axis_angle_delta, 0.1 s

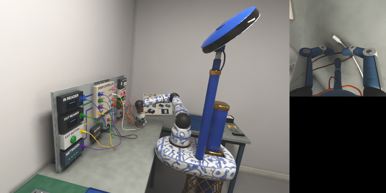R 426 -330 58, -4 -53 -85, 6 85 -53, 23, tips 0 -20 133, 17 10 133, -17 10 133. Base. Camera 137 1055 663, 19 -95 -24, -97 -22 8

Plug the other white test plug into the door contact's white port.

position: 0.0 -0.3 -0.8; rotation: 0.46 -0.59 -0.67 0.2; thumb: 0.0 0.0 0.0; index: 0.0 0.0 0.0; middle: -0.1 0.0 0.0
base: 0.0 0.0 0.0
